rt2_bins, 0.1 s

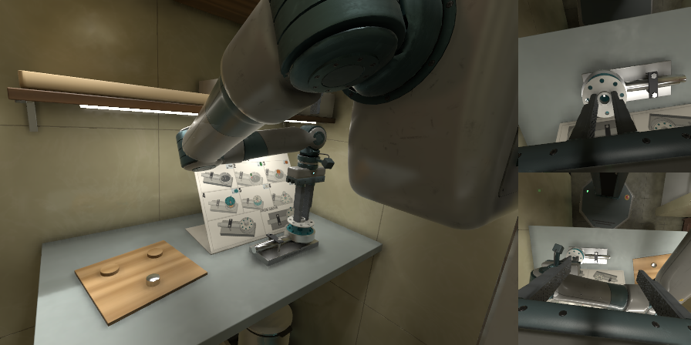R 355 36 433, -1 -1 -100, 1 100 -1, 128. L 434 -112 97, -1 0 -100, -9 100 0, 26. Base. Camera -113 429 406, 81 -54 -22, -54 -84 8

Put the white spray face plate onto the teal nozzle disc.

0 128 128 128 128 128 128 0 128 128 126 128 128 129 255 128 128 128
